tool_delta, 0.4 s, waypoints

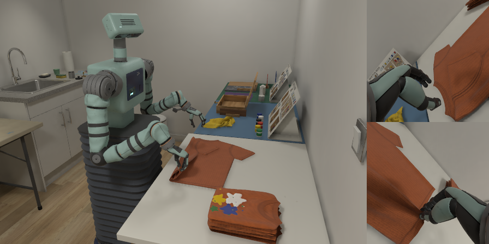R -24 622 1070, 1 100 0, 96 0 -29, 0, tips 12 32 105, 18 40 105, 4 39 105. L 70 588 1497, 17 98 -5, -94 18 29, 38, tips 13 -14 104, 18 -65 105, 4 -64 105. Base. Camera 690, -1 35 94, 100 3 0

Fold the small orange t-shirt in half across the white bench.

R500492486501499500500t504532484i496479489m500490494 L500500500500500500499t500500500i500500499m500500500 B500500500
